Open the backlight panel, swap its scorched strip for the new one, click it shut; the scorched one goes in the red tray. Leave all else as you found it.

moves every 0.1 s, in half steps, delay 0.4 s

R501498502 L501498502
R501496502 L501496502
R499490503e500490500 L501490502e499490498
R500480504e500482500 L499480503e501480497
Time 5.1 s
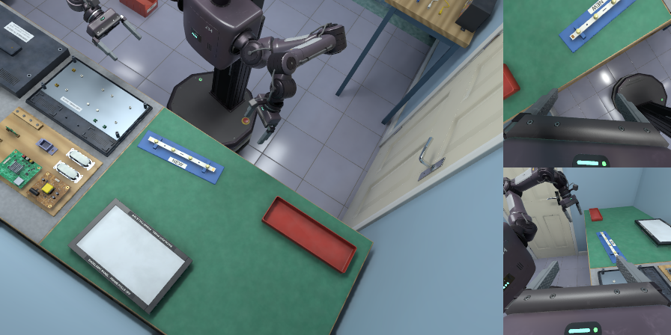C564 R437779484577537448445499417110e394788591 L549803429472594481463508592110e613756501

R502472503e500472500 L500472504e501472497
R501464502e499464498 L502464503e501464497
R499456503e501458497 L501456502e498456497
R501450502e500454496 L501448502e496452498
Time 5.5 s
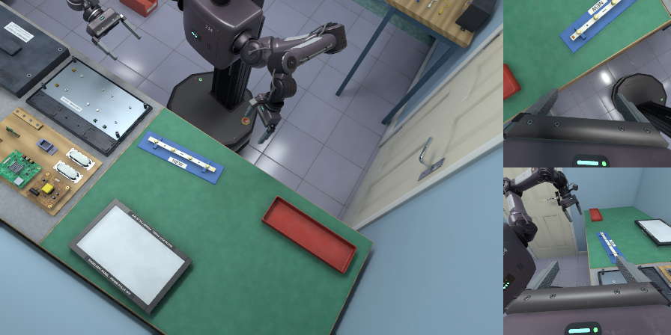C564 R437777483577537448445499417110e394787590 L549802429472594481462507592110e613755501

R501450502e500454496 L499448503e496452498
R502452503e501454497 L499452503e496454498
R502456503e499458498 L501456502e498458497
R501458502e501460497 L501458502e498458497
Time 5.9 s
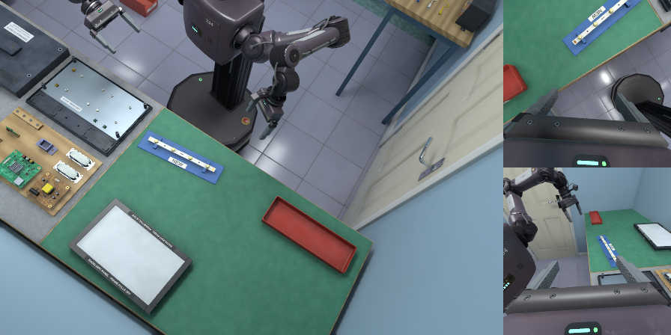C564 R437769484577537448445499417110e394779590 L549793429472594481463507592110e613748501

R499460503e499460498 L501460502e501460497
R500460504e500460500 L501460502e501460497
R502456503e499458498 L499456503e499458498
R501458502e501460497 L500458504e499458498
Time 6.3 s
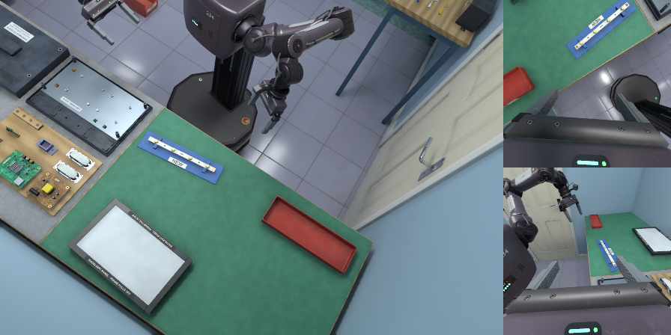C564 R437758484577537448445499417110e395769590 L549782429472594481462507592110e612738501

R501462502e499460498 L502462503e501460497
R501460502e500458500 L501460502e500458496
R500456504e499458498 L501456502e498458497
R500458504e499460498 L501458502e498460497
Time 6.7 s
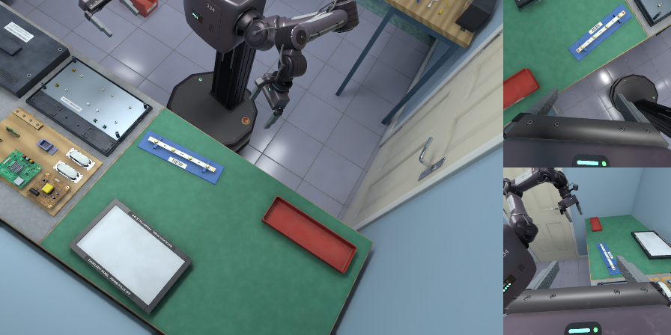C564 R437749484577537448445499417110e395760590 L549773429472594481463507592110e612729501

R501462502e499462498 L499462503e500462496
R501460502e501462497 L499460503e500460496
R501458502e501460497 L501458502e499458498
R502460503e499460498 L502458503e499458498
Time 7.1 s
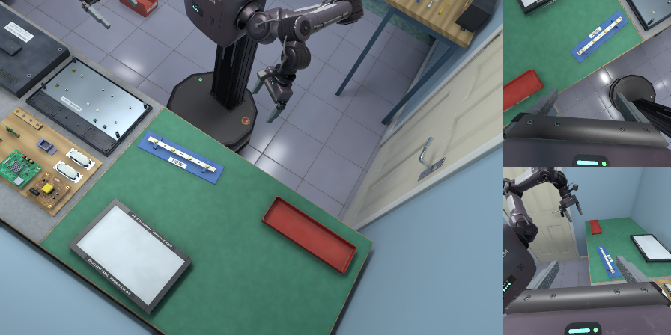C564 R437740484577537448445499417110e395751590 L549764429472594481463507592110e612720501

R500460504e500460500 L502460503e501460497
R500460504e500460500 L500460504e500460496
R501460502e499460498 L499460503e500460496
R501460502e501460497 L501458502e498458497
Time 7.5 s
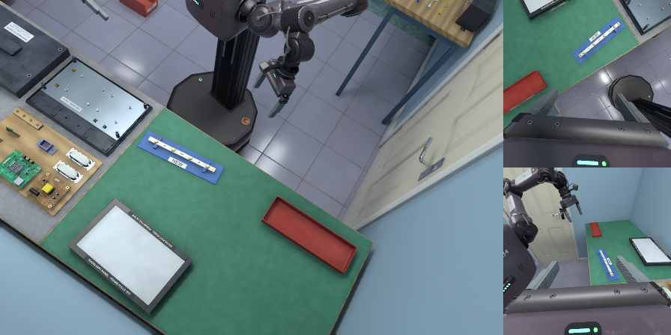C564 R437732483577537448445499417110e395743590 L549756429472594481463507592110e612711501

R499458503e501460497 L501458502e498458497
R500460504e499460498 L499460503e500460496
R502466503e500462500 L500466504e502462496
R502476503e499470503 L502476503e502470496
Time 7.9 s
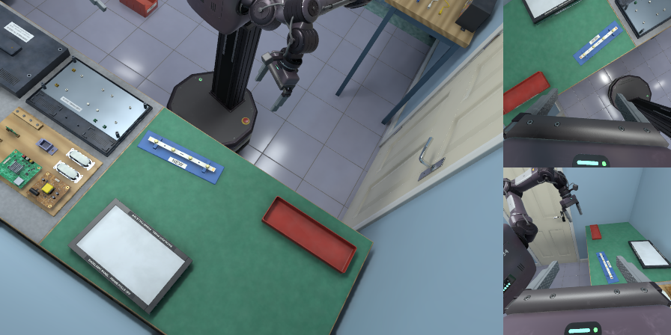C564 R437723483577537448445499417110e394734590 L549747429472594481463507592110e612702501

R502484503e500482500 L501484502e501482495
R499492503 Le500492496
hold
hold
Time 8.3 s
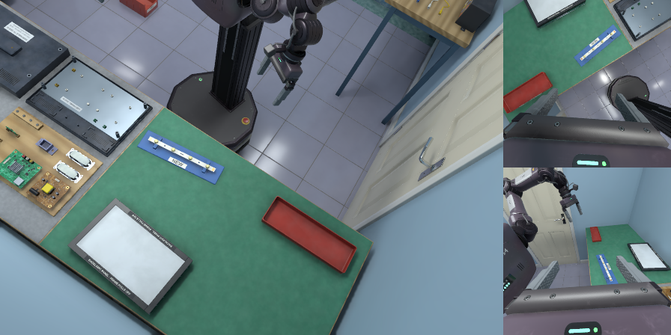C564 R437715483577537449445499417110e394725590 L549739429472594481463507592110e612693501

hold
hold
B501502501
B505508505
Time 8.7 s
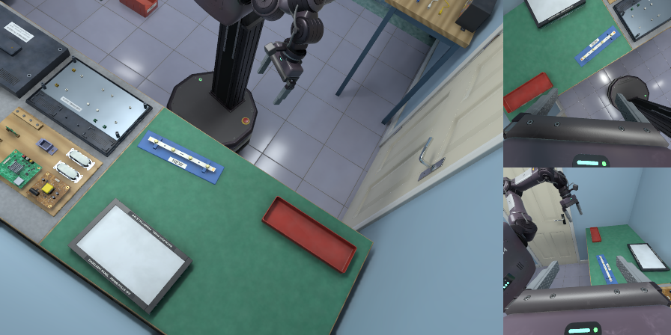C564 R437714483577537449445499417110e394723591 L549738429472594481463507592110e613691501

B511518511
B517528517
B522536522
B527543527
B530549530
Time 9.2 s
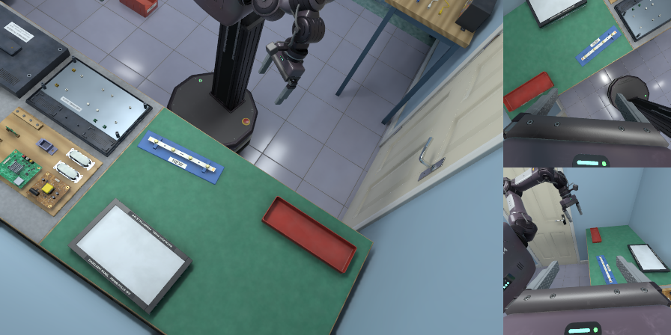C564 R439714480578537449446498416110e395723584 L552737427473594480461508592110e615691498

B531553533
B532555534
B533556535
B533555534
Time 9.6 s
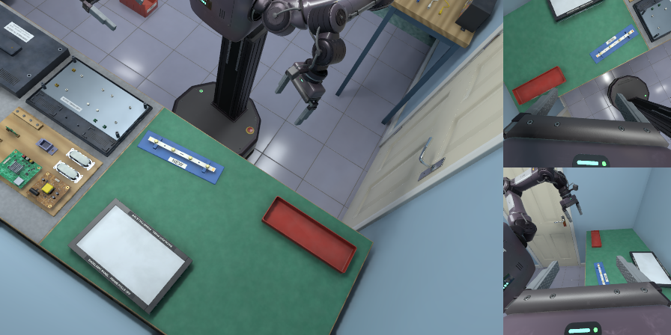C564 R452714451582537456453499412110e400723553 L569738407474594479454507588110e625691485

B532553533
B530549531
B527544527
B522537523
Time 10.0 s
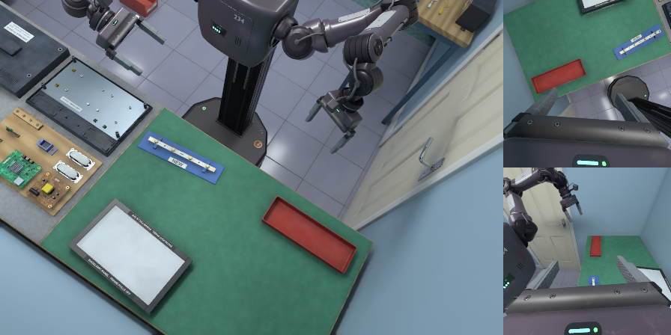C564 R470714422585537464461499408110e407723524 L590738389476594476446508584110e637691474

B517529518
B513520513
B507511507
L494496506
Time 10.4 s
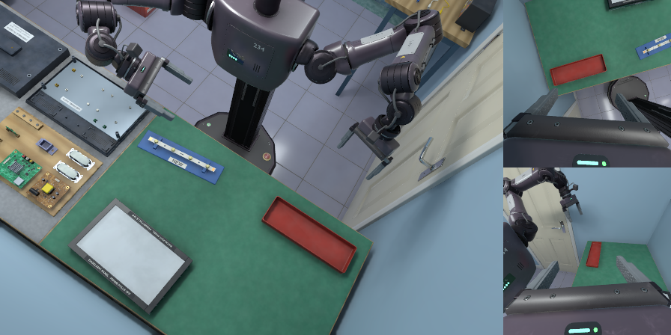C564 R491714393588538472470499405110e418723488 L613739371478594475439507579110e653691460

hold
hold
hold
hold
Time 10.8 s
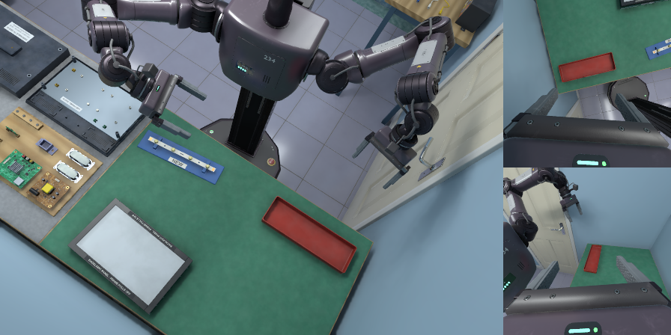C564 R499714384589538475473499404110e424723474 L622738366479594474436507576110e660691455

hold
hold
hold
hold
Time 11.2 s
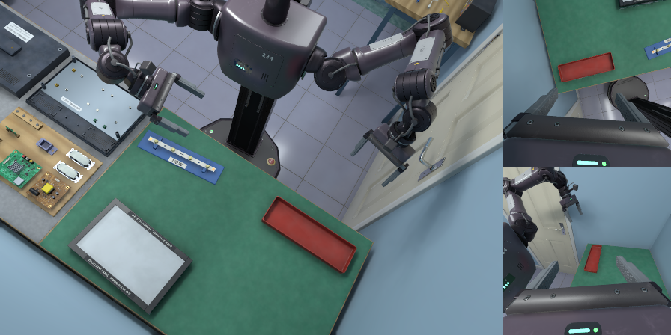C564 R498714385589537475473499404110e424723473 L621738367480594473436508576110e660691455

hold
R500500500
R499510487502504499500
R496528463504512500500
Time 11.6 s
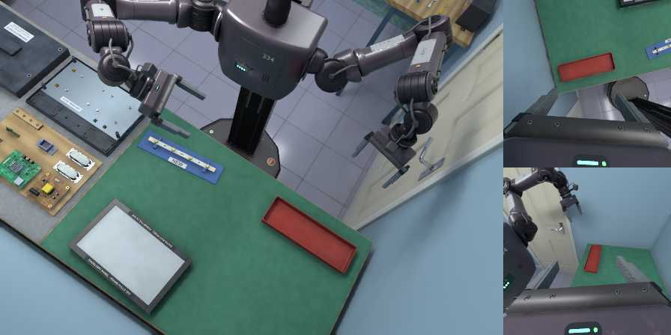C564 R498714384589537475473499404110e425723473 L622738367479594474436507576110e660691455

R490550436509520499500e504502484
R484574412512526500500e505498478
R475598392512534500500e508508470
R465622379514544501500e512512465
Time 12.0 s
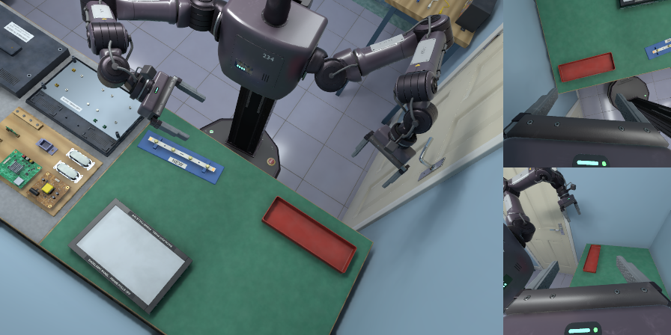C564 R498717380588538472469500405110e425724472 L622738367479594474436507576110e660691455

R451644380516550504500e513512464
R438658388516552507500e516514460
R426664400513554511500e514516461
R416662418510554513500e519516461
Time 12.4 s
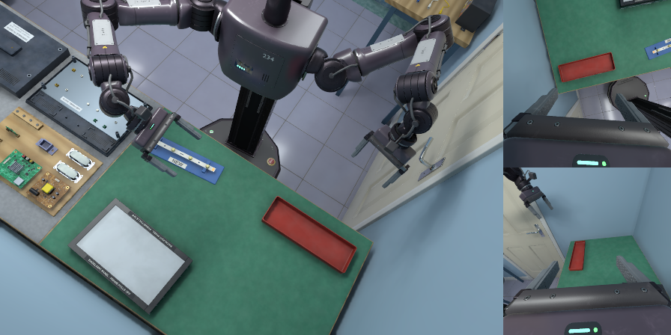C564 R494734360581541458451508413110e426724467 L622738367479594474436507576110e660691455

R409650438507552515500e517516466
R408630455503546517500e516518469
R414606470500540516500e513514476
R429580482497532514500e512510481
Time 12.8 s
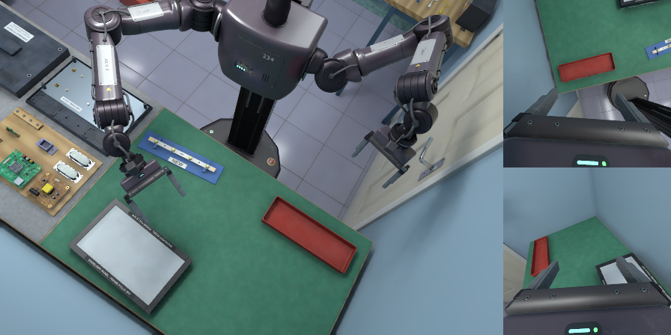C564 R480769336557551436421513440110e429727459 L622738366479594474436507576110e660691455

R446556492497524511500e510508485
R466530497498514508500e507506489
R484510500498506504500e505502492
hold
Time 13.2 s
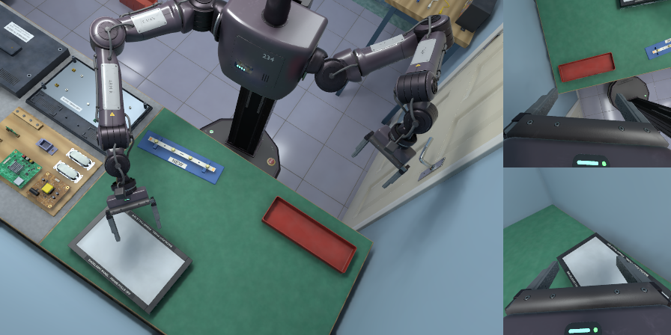C564 R461796327529557423405505468110e433730453 L622738366479594474436507576110e660691455

hold
hold
hold
hold
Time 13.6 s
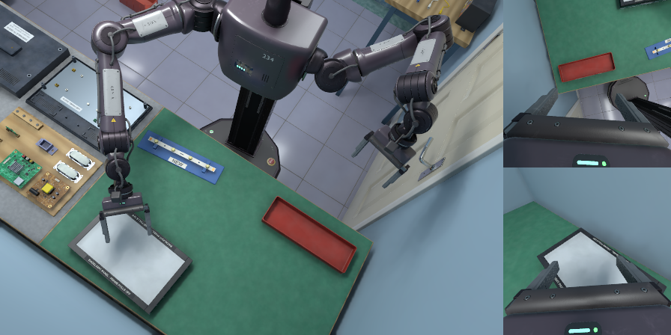C564 R455802326519557420403500477110e434731451 L622738367479594474436507576110e660691455

hold
R500496504
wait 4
L500500500
L499502494499500503500
L499504487497500507500
L498508478495500508500
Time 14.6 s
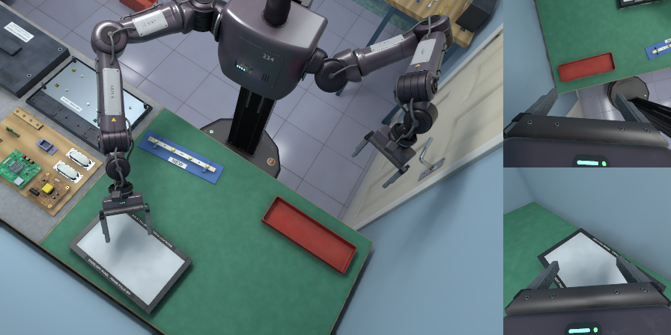C564 R455802326519557420403500477110e434731451 L622738367479594474436507576110e660691455

L497510472495500510500e519524473
L494514464496498512500e522530466
L492520456494498513500e521532462
L488524449492498514500e521536457
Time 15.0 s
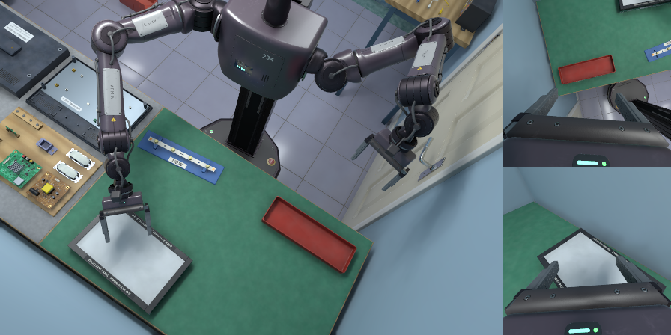C564 R455802326519557420403500477110e434731451 L622739364477593472436506576110e661692454

L484526442491498517500e522544452
L480532435492496519500e520550444
L475538431492494519500e516552441
L466542427493494520500e512558434
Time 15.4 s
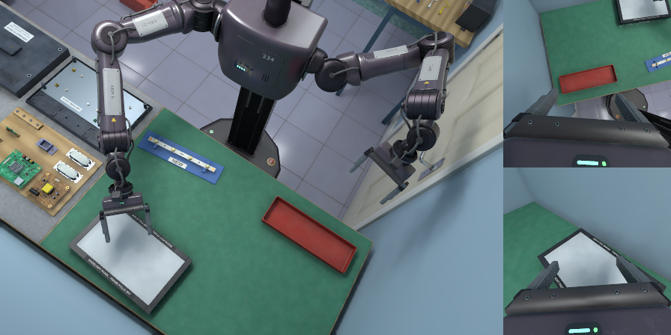C564 R455802326519557420403500477110e434731451 L620743354468589469435503576110e665698448

R498498504 L456548424493494520500e506560429
L446554423495494519500e499562424
L438558423496492516500e492566421
L427560425496492516500e485566420
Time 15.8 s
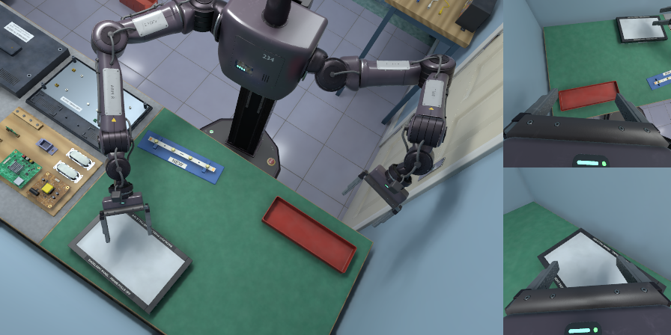C564 R455802326519557420403500477110e434731451 L615751339457582463432498574110e669709437

L416562427496492516500e474562418
L405566431499492514500
L395566437500492512500
L387566444498492508500e446550418
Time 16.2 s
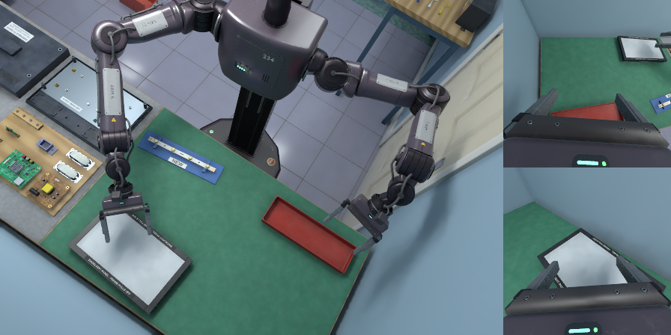C564 R455802326519557420403500477110e433731451 L603764321448575459429489570110e669722421

L379564454497492507500
L374556461496492505500
L371558472e421542431
L371550479497494502500e417528436
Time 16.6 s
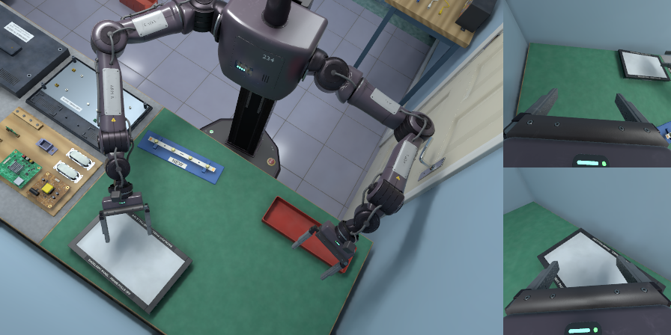C564 R455802326519557420403500477110e433731451 L578781304443569455427482566110e659738399

L372542488495494499500e414522442
L374538496493494497500e411520449
L380530502492496498500e410516456
L386522508491496496500e413510464
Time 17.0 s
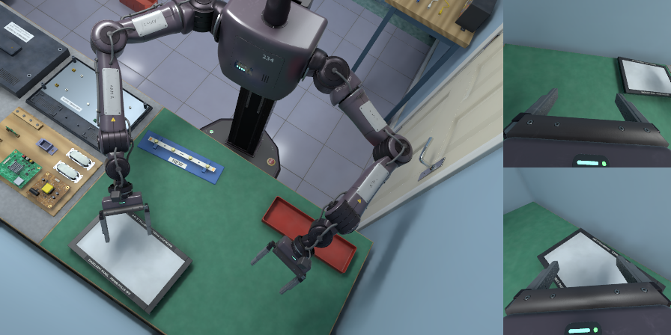C564 R455802326519557420403500477110e433730451 L550794297443566452424481563110e643746385

L394516510490496495500e414506470
L403510514488498496500e417502475
L412506516489498497500e424502483
L421502517489498497500e429500487
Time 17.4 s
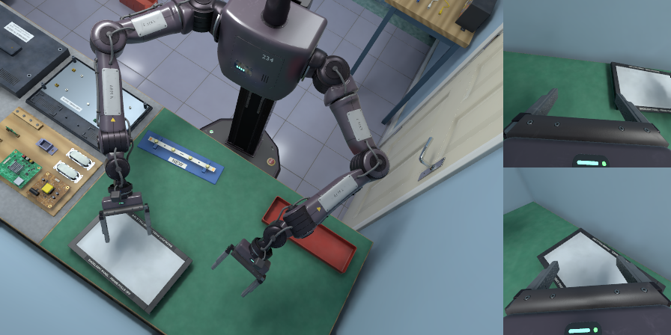C564 R455802326519557420403500477110e433731451 L527801296446565447422485561110e629749377

L431500518489498497500e434500491
L442498516489498497500e443498495
L451494515490498499500e449496496
L462494514493500500500
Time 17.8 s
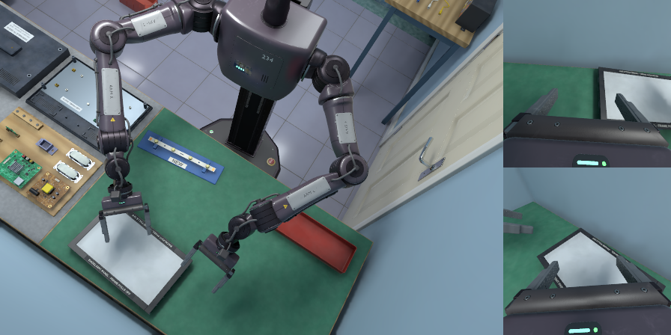C564 R454802326519557420403500477110e433731452 L503803299449562440421493560110e609749371

L471494510496500500500
L481496507496500500500
L491496505497500499500
hold
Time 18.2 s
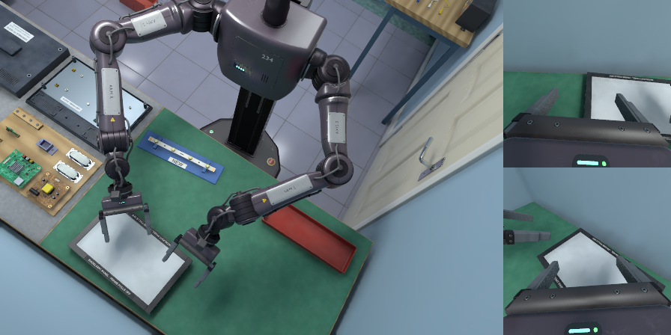C564 R454802326519557420403500477110e433731452 L493803302451559436420498560110e601748370

hold
hold
hold
hold
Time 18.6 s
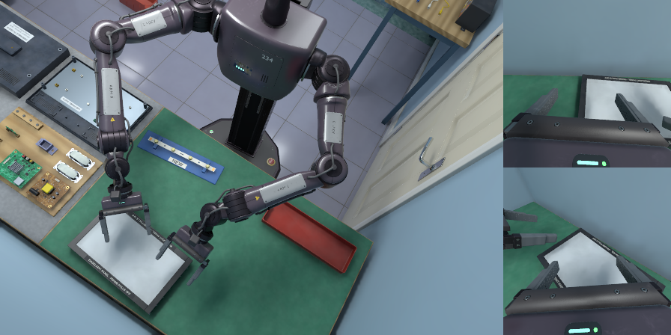C564 R454802326519557420403500477110e433731452 L489802302451557434420500560110e597749370

L502498503
L503498505
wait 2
L502498499500500500460
L495500487500500500460
L488506472500500500460
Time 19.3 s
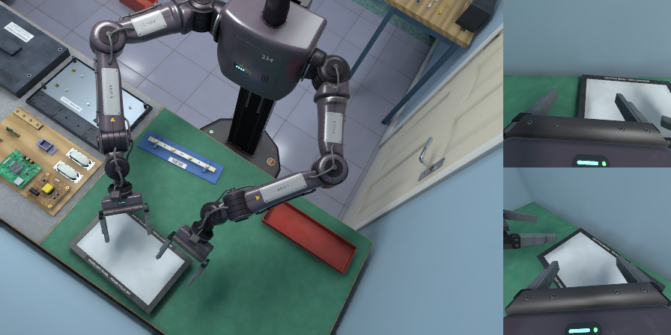C564 R454802326519557420403500477110e433731452 L489802303451557434420500560110e597748370

L485524467
L487540471498500501460
L492542484498500501460
L500534496500500500466
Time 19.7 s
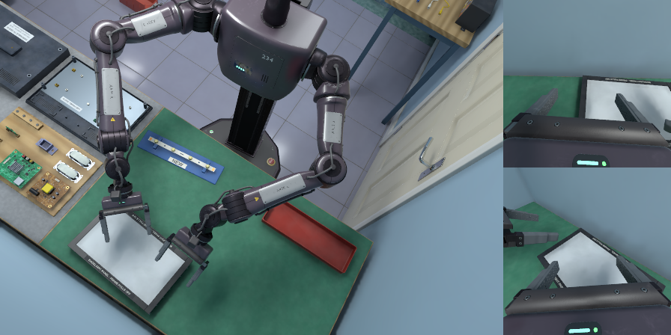C564 R455802326519557420403500477110e433731452 L488803300451558434420500560103e594749371

L504520502
R504498500500500500460 L504510502
R511498484500500500460
R521498464500500500460
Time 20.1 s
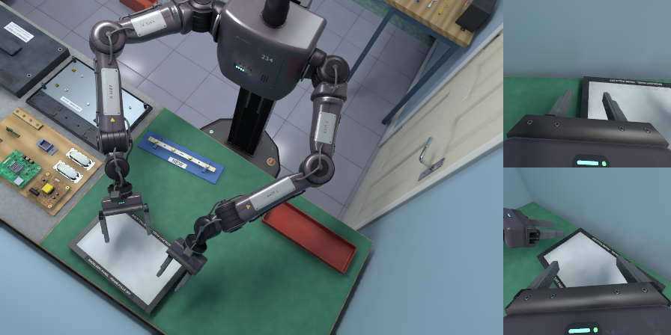C564 R454802326519557420403500477110e433731452 L485811295451557434420500560053e589751372

R532502441
R540508427500500500460
R538524435500500500460
R527540456500500500460
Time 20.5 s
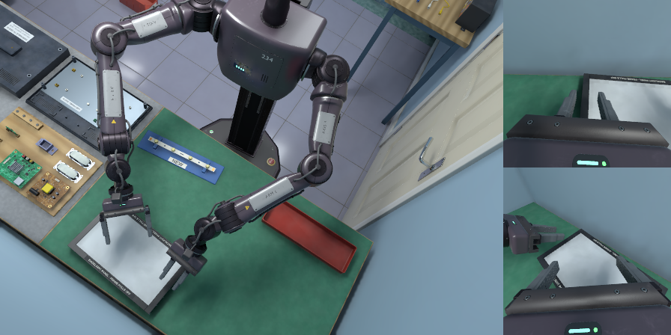C564 R456802323519557420403500477110e434731450 L485813295451557434420500560040e588753372

R514544477498502501460
R505538492498502501460
R501526502500500500465
R500514504
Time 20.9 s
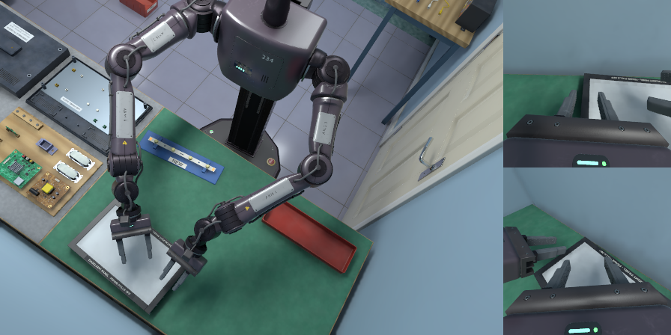C564 R463806309520558421403501476057e445736437 L486814295451558434420500560040e588753372

hold
R502500503
hold
hold
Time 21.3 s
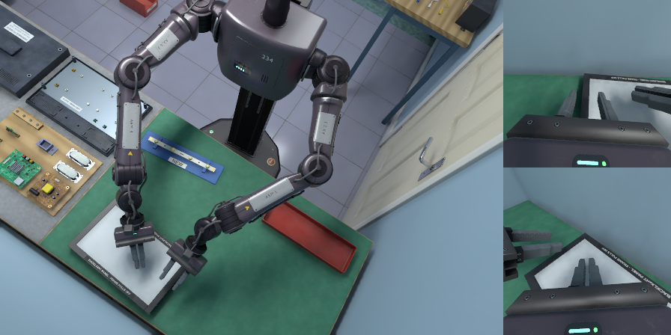C564 R464814306519557420403500477000e451742433 L486814295451558434420500560040e588753372

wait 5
R502514503 L501514502
R504530502 L501532502
R504538502 L501542502
R502534503 L501540502
R500526504 L502530503
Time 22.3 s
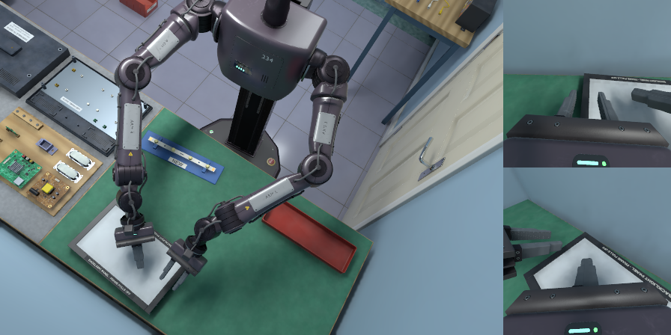C564 R464815306519557420403500477000e452744433 L486814295451557434420500560040e587753372

R500516504 L502518503
R503514505 L502506503
R503514505
hold
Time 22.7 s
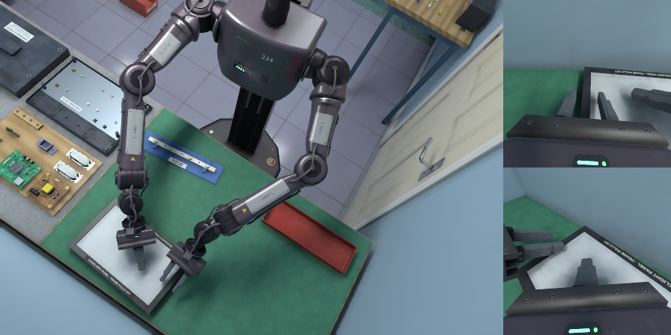C564 R465822306519558421403500477000e454748431 L485822295451558435420500560040e585757374

L500502500500500500460
hold
hold
hold
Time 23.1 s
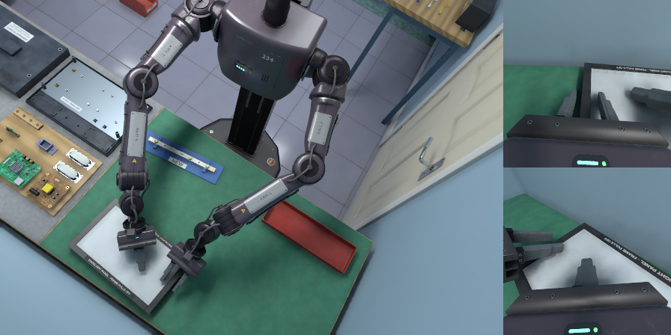C564 R465824306519556420403500477000e456751431 L486824295451557434420500560040e584758374

hold
hold
hold
hold
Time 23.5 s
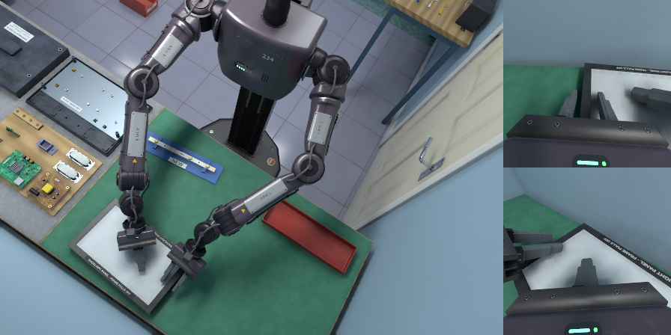C564 R465824306519556419403500477000e457751431 L485824295451557434420500560031e584758375

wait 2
L500494504
L500484504
R501516509 L500476504
L500468504
L499474503
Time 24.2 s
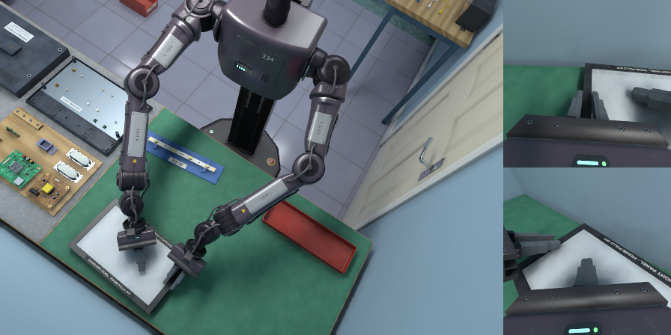C564 R465824306519556419403500477000e457751431 L486824295451557434420500560018e584758375

L498478501
hold
L501494502
hold
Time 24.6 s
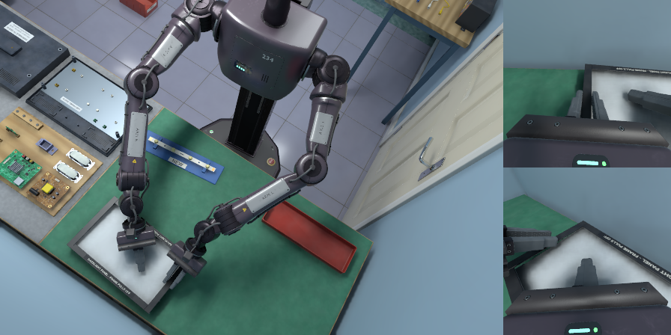C564 R464824306519556419403500477000e456751431 L486820295451557434420500560018e585756374

hold
hold
hold
L500500500
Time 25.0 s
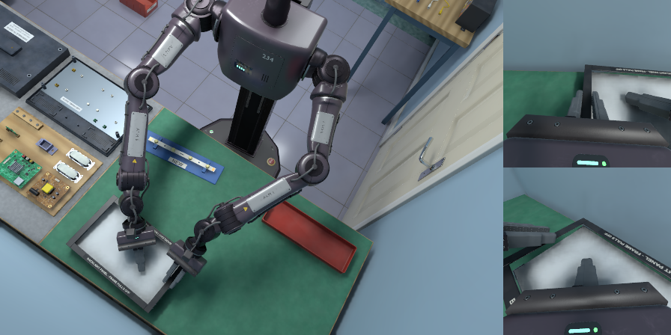C564 R465824306519556419403500477000e457751431 L486818295451557434420500560018e586755373

L498500501
hold
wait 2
R501492509
R501468509 L503496501
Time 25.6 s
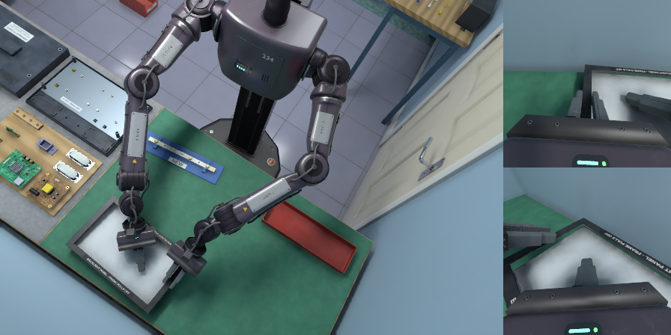C564 R465824306519556419403500477000e457751431 L485818295451557434420500560018e586755373

R500426504 L511482503
R500400507501500502536 L524466504501502502500
R481400523501498502500 L555472506501512502500
R461422540503498501500 L581488507501522502500
R438460556503498501500e455464541 L596500505500526500500
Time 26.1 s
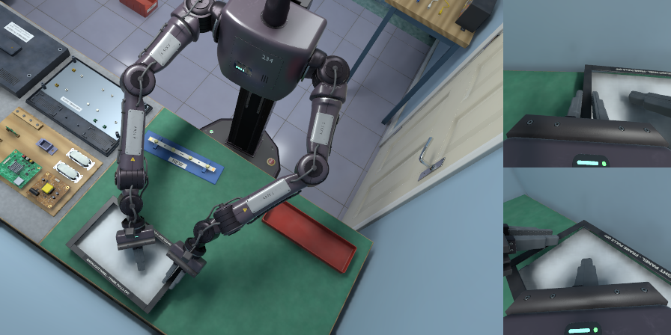C564 R464820306519557420403500477000e454749432 L485818294451558434420500560018e586755373

R425490566503496501500 L599500506500526500500
R417504571 L602500506500526500500
R415506572502498499500 L602500506499526503500
R415506572502498499500 L602498506499526503500
